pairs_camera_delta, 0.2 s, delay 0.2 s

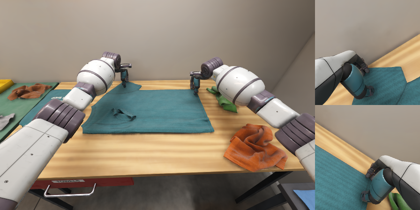R 255 -108 908, -1 75 67, -3 -67 74, 48, tips 21 24 153, 30 92 154, 6 92 154. L -241 -168 975, 1 75 66, 4 66 -75, 48, tips 21 -24 153, 30 -92 155, 6 -92 155. Base. Head 0 41. Camera 1370, 0 -75 -66

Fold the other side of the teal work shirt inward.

R: position x=+0 y=+3 z=+3 grip=+1 thumb thumb_x=+0 thumb_y=+0 thumb_z=+0 index index_x=+0 index_y=+0 index_z=+0 middle middle_x=+0 middle_y=+0 middle_z=+0 | L: position x=+0 y=+3 z=+2 rotation rx=+0.1 ry=+0.0 rz=+0.0 grip=+1 thumb thumb_x=+0 thumb_y=+0 thumb_z=+0 index index_x=+0 index_y=+0 index_z=+0 middle middle_x=+0 middle_y=+0 middle_z=+0 | base forward=+0 left=+0 turn_left=+0.0 | head pan=-0.2 tilt=+0.0
